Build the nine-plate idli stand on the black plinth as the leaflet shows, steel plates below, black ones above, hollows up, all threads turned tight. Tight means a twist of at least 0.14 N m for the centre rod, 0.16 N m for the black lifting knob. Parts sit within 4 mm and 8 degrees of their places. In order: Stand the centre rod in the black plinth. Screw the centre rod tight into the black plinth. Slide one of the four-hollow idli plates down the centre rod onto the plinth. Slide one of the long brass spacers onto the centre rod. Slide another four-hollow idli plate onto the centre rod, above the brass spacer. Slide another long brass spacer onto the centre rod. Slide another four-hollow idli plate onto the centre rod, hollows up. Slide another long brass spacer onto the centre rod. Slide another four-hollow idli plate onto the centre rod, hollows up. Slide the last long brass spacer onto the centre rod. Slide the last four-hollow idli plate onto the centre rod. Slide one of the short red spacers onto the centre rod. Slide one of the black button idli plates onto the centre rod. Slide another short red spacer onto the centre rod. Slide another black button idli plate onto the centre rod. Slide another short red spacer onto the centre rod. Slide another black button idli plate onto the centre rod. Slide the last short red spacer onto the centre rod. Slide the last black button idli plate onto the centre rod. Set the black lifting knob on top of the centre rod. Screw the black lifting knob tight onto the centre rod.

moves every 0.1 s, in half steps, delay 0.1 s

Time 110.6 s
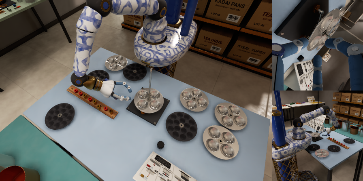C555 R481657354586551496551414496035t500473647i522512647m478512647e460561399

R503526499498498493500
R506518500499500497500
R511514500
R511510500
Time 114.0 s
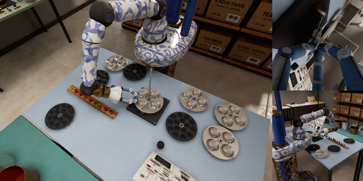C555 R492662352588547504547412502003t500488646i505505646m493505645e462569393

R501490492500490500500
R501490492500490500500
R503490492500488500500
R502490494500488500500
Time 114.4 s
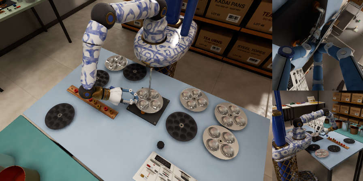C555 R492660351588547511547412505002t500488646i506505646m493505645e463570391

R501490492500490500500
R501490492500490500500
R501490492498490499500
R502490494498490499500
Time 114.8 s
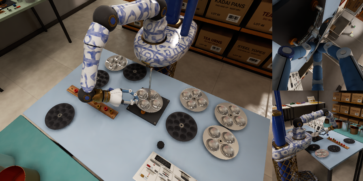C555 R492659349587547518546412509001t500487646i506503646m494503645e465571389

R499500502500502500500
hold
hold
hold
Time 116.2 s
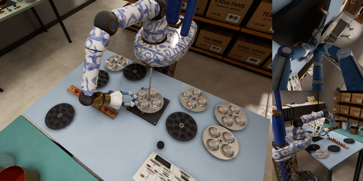C555 R492663349586547520546412510002t500487647i505504646m494504645e466577387

R500504500
hold
hold
Rt500506497i496496497m504497497
Rt500497499i506502500m495502500
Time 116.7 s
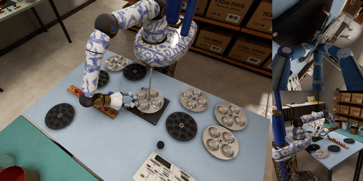C555 R492664349586547520545412511003t500486647i505505646m494505645e466578387

Rt500488500i516508501m485508501
Rt500485500i519510501m482510502
R500500500t500488500i516508501m485508501
Rt500494500i508504501m492504501
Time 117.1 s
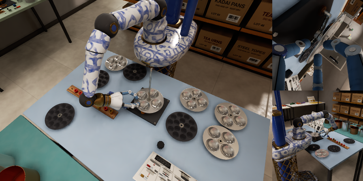C555 R492664349586547520546412511033t500474647i520512646m480512646e466578387

hold
hold
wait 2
R496500499
R491500497
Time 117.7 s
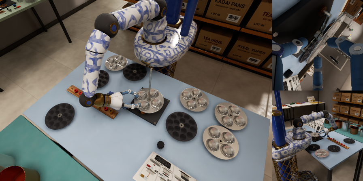C555 R492664349586547520546412511042t500470647i525515647m475515647e466578387

R480500495
R470498494
R462494493499502502500
R458486492503502503500
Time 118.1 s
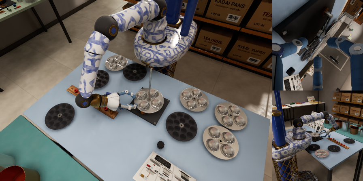C555 R487664348586547520546412511042t500470647i525515647m475515647e465580387

R458476492510506508500
R460470494519514517500
R460468501527520524500
R459470507534526529500
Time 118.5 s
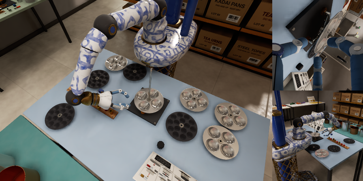C555 R477658347582555519556418494042t500470647i525515647m475515647e465577388

R458476511536530531500
R457482513535532533500
R455486514535534533500
R455488514533536533500
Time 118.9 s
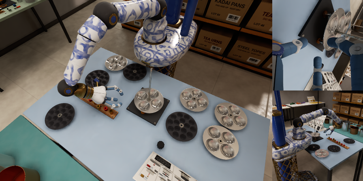C555 R469655349573567516567435464042t500470647i525515647m475515647e466568389

R455490514531538532500e522462497
R454492516529538531500
R455494514527540533500
R454496516527542533500
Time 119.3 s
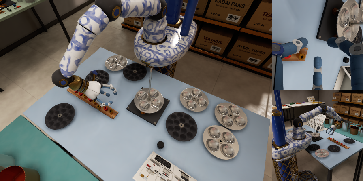C555 R458653352560579513564463433042t500470647i525515647m475515647e470560389

R454496516525544532500
R454498516521546531500
R454498516519546530500
R456500516517548529500
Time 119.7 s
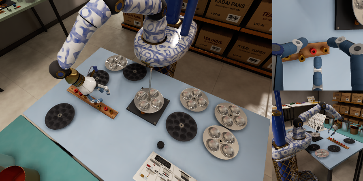C555 R447653355543590509538491408042t500470647i525515647m475515647e475553390

R456502516515548529500
R456502516514550528500
R454504516511550529500
R456504516509550529500e524488491
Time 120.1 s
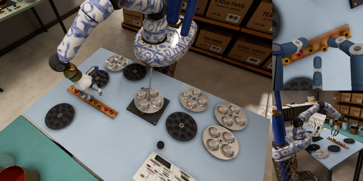C555 R436654359527596506502505400042t500470647i525515647m475515647e478549390

R456506516507552528500e525492490
R456508516503552527500e520494492
R455510518502550526500
R455510518500548523500
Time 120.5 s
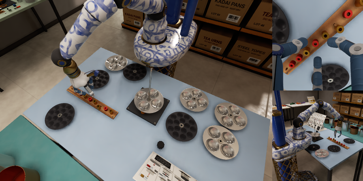C555 R428656362512599502468506406042t500470647i525515647m475515647e482548388

R458514517500540519500
R459520515498526512500
R466526513499514508500
R473532510
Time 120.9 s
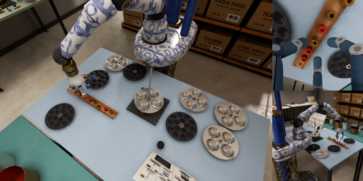C555 R418660366500600500444500417042t500470647i525515647m475515647e480551387

R483530507
R490524503
R497514501
R500506500
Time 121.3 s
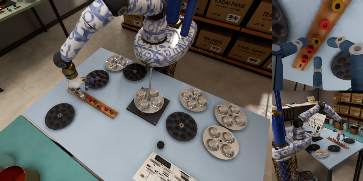C555 R415665366500600500444500417042t500470647i525515647m475515647e478555387

hold
hold
R499504502500498500500t500503500i497498500m503498500
R501512504500494500500t500505500i495497500m505497500
R501522504500494500500t500505500i495497500
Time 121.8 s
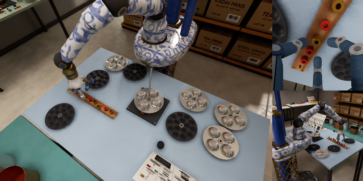C555 R415666367500600500444500417041t500471647i525514647m475514647e477555387

R501528504498494499500t500505500i495497500m505497500
R501528503t500505500i495497500m505497500
R499524504500498500500t500505500i495497500m505497500
R499514502t500505500i495497500m505497500
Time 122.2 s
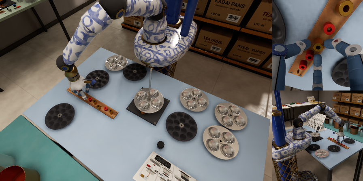C555 R415672367500600500447500415026t500479647i518510647m482510647e475558387

R500508500t500505500i494497500m505497500
Rt500505500i499499499m505497500
Rt500505500m505497500
Rt500502499i494497497m504498498
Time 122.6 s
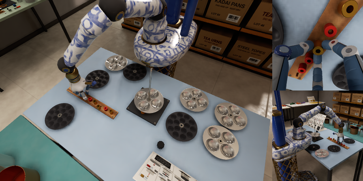C555 R415674367500600500448500415017t500484647i516509648m486508648e475559386

R500498500t500505497i488494495m507496495
R500488500i487493495m508496495
R502476501500498500500i489494495
R507456498t500505497m508498496e521472501
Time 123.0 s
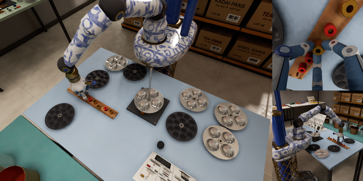C555 R415673367500600500448500415015t500484646i514509647m487506647e475558387

R514436496500496500500e530458504
R529420495500484500500t500506497i490493495m509498496e538440511
R542410494500470500500e547430518
R554408491501456498500i488492494m510497495
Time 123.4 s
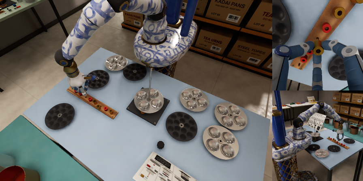C555 R418661367499600499453499412015t500484646i514508647m487506646e481549388

R561412489503446499500t500507497i487492493m511496495
R568416488503440499500t500508497
R574420488503438499500
R577422486501438498500m511497495
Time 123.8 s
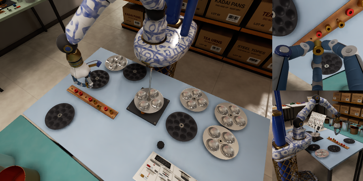C555 R431642365499600499488499401014t500485646i514508647m487506646e492533395

R579424485501438498500
R581428486503438499500
R584430485503438499500
R584432485501438498500
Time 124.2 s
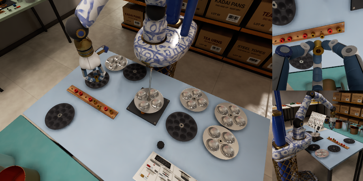C555 R450624362499600499538500408014t500485646i514508647m488507646e505519408

R586434483501438498500
R588436484503438499500
R591438483503436499500
R591442483501438498500
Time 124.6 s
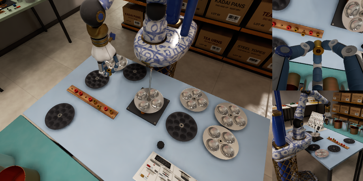C555 R466611359499600499571500430014t500485646i514508647m488507646e511514417

R593444484501438498500m512497494
R595448482501440498500
R595454482501444498500
R598464481501456498500
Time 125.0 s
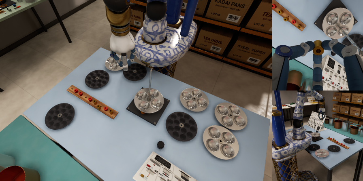C555 R489598355499600499596501473014t500485646i515508647m488507646e517510427

R598474481501470498500
R586492485501484498500t500506497i488493494m510499496
R568508488t500507496i487492493m511498495
R541516493t500506497i488493494m510498496
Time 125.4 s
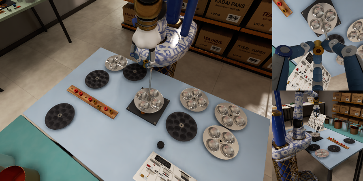C555 R506594351499600500600501492014t500485646i515508647m488507646e520509429

R518516496500500500500t500504498i490494495m508499497
R504510499
hold
Ri489493494
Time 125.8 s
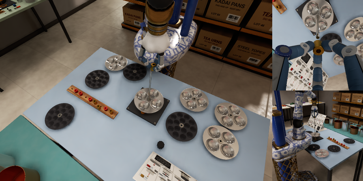C555 R512597350499600500600501493015t500485646i515508647m488507646e521510427

R500498500
hold
R499500504
R495502509
R494502511
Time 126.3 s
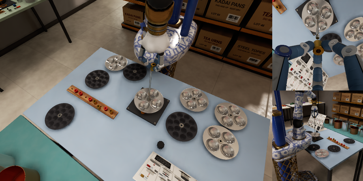C555 R512597351500600500600500493015t500484646i515508647m488507646e521509427

R495504509
R495506509
R496508505
R499510504
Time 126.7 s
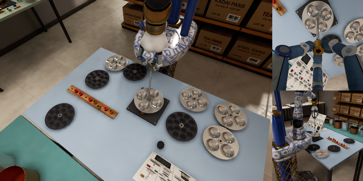C555 R511598353500600500600500493015t500484646i515508647m488507646e521509429

R500510500
hold
R500500500
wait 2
R500506500
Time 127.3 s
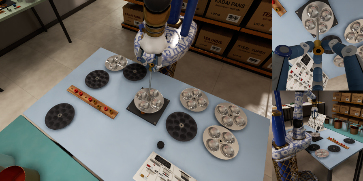C555 R511600353500600500600500493015t500484646i515508647m488507646e521509428

R500516500i488494495m507499497
R499528502499500496500
R497538501499500491500
R497542501498500482500e497506478
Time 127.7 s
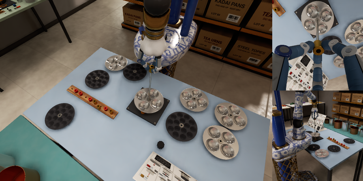C555 R511603353501600500600499493015t500484646i515508648m488507646e520510427

R496540501498500474500t501505498i487493493m509498496
R496538501499500468500t501506497i486492492m510497495
R493538502498502463500t501505498i488493493m509498496
R494538500496502463500t501505498i489494494
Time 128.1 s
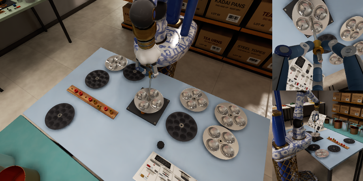C555 R510612353518598499598482493015t500484646i514508647m487507646e518511422

R496540501495500465500
R496550501495500471500t501505498i488493493m510498496
R496562501497500478500t501504499i489493494m508499497
R497574501t501505499i488493494m509498496
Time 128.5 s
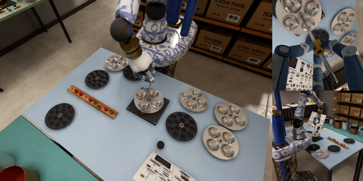C555 R509623353543590496590457494015t500485645i515509648m488508647e510517410

R499582502499500496500t501504499m508498496
R499586502t501505498m509497495e482536447
R500588500i485491492m510496495
R502584501t501506497m512495494
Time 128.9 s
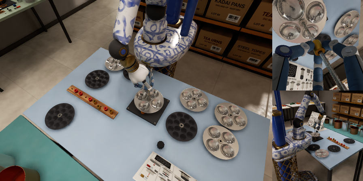C555 R509639353547588497588453494016t500485646i515509648m487509647e506523402

R499576502
R499562502i486491492
R499546502t501506498
R499528502
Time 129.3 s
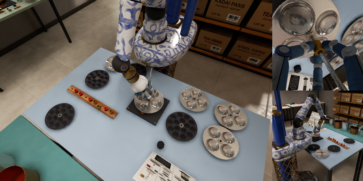C555 R509655353547588497588453494015t500485646i514509648m487508647e501531393

R500514500
hold
hold
hold
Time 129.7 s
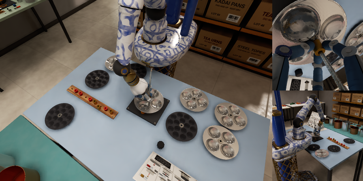C555 R509659353546588496588453494015t500485646i514509648m487508647e500534391

Rt500503499i493495497m506498498
R499496502t500501500i499500500m501500500
R495488502t500499500i501500500m499500500
R489480502t500498499i501501499m499501499
R478468501t500497500i501501499m499501499
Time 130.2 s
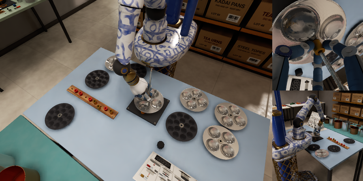C555 R509658353546588496588453494019t500484646i516510649m485509648e500532392

R466456501t500497500i502501499m499501499e506480519
R448448503t500491501i507504500m493504500
R435442505t500486501i511505499m488506500
R424434505t500483500i514507499m485508500
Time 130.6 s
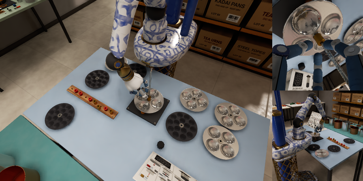C555 R502650353546589496588454494025t500480646i518512648m483511647e500529396

R424426505501500503500t500482500i515508499m484509500
R437416504501500504500t500482500i516509500m483509500
R453404501501498504500t500482500i516509500m483509500
R475398500502498507500t500482500i516509500m483509500
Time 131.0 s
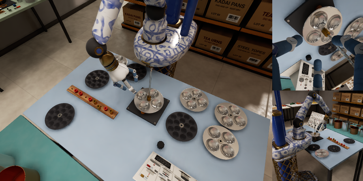C555 R486634355545589496589455494066t500457647i535521647m465520647e499524403

R495394496502498507500t500482500i516509500m484510500
R524396491502498507500t500484500i516509500m484510500
R544402488499498508500t500485500i516509499m484509499
R567416485499498508500t500482499i516509499m484509499
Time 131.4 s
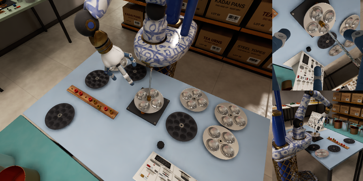C555 R485612354540592497592460494112t500434647i555532647m445532647e504517413

R584428485502498507500t500482496i516509496m485509496
R595444482502498507500t500485494i515509493m485509493
R600454482502498507500t500486491i515509490m485509490
R605464484500498506500t500484489i515509489m485509489
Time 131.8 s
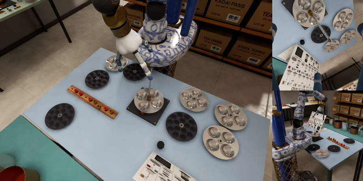C555 R501596351533594497594466495142t500413643i574543644m426543644e513511422

R608474482500498506500
R610484483500500506500t500493495
R610490481499500508500t500498498
R612496482499498508500m499500499
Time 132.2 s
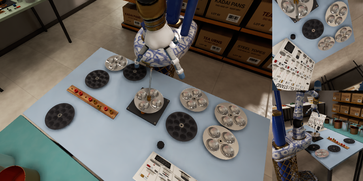C555 R524590347528596498596472496142t500397633i589551634m411551634e519510426

R610504483500498506500e531506483
R610510483500498506500
R612516484499498508500
R610522483499498508500
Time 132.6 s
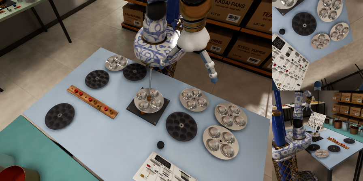C555 R548590343522598498598478497142t500397632i589552633m411551633e525511423

R610528483500500506500
R605534484500500506500
R603542485499498508500
R600548486499498508500
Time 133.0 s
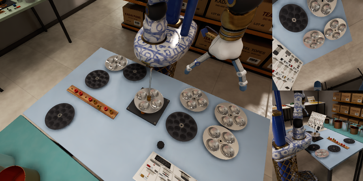C555 R571596340516599499599484497142t500397632i589552633m411551633e534515414

R598554486500498506500
R592562485500498506500
R587568486497498508500
R582574488497500508500e569556467
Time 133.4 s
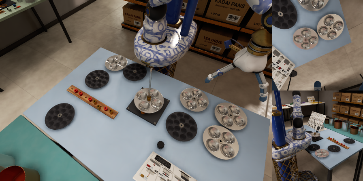C555 R594610336508600500600492498142t500397632i589552633m411551633e550527402

R575580490498500506500e568562469
R567588490500498506500e562568469
R559594489500498506500
R550600490498498506500
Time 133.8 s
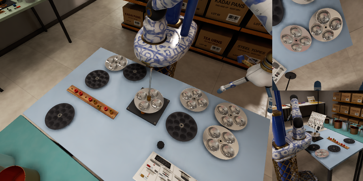C555 R610627334503600501600497499142t500397632i589552633m411551633e564542395

R541604493499500504500
R529608495499500502500
R521608495
R512600496
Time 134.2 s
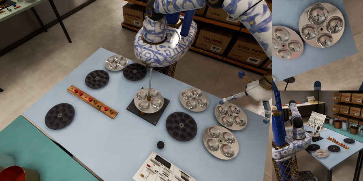C555 R619650333499600501600501499142t500397632i589552633m411551633e572558390

R505588498
R501560498
R499536497498500499500
R498514499
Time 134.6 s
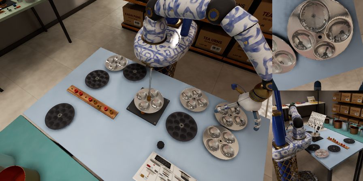C555 R620665333500600501600500499142t500397632i589552633m411551633e574566387

hold
hold
hold
R500500500
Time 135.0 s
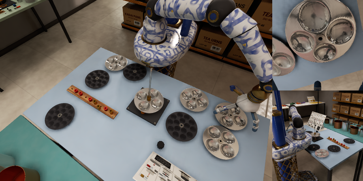C555 R620667332500600500600500499142t500397632i589552633m411551633e574567387

R500504500t500506505i495497504m505497504
R501510503498498499500t500511509i490494508m510494508
R502518505499496497500t500512509m510494508
R501528509499496497500t500512508i492495506m510494507
R502536507499496497500t500512507i490494507m511494507
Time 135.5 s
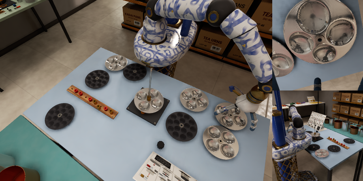C555 R621669333500600499600500501142t500406640i582547639m419547639e574567387

R502536505t500510505i489494506m510495506
R501530504t500508502i491495504m508496503
R499520502t500498498i497498501m501499500
R500518500t500503501i494496503m504497502
